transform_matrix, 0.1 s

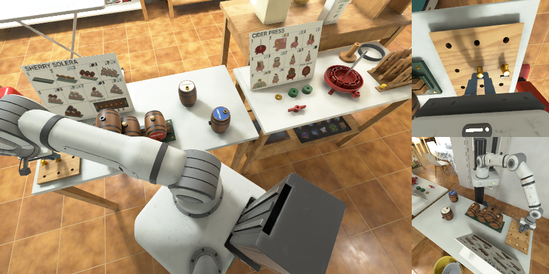R 721 228 51, 16 -13 -98, 64 77 0, 14. Base. Head -55 61. Camera -38 96 833, 28 -40 -87, -82 -57 0
matrix: -0.754 0.638 0.155 0.721 0.624 0.770 -0.134 0.228 -0.205 -0.004 -0.979 0.051; gripper: 0.014
base: 0.000 0.000 0.000
head: -0.960 1.064

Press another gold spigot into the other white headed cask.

matrix: -0.754 0.638 0.155 0.722 0.624 0.770 -0.134 0.228 -0.205 -0.004 -0.979 0.050; gripper: 0.000
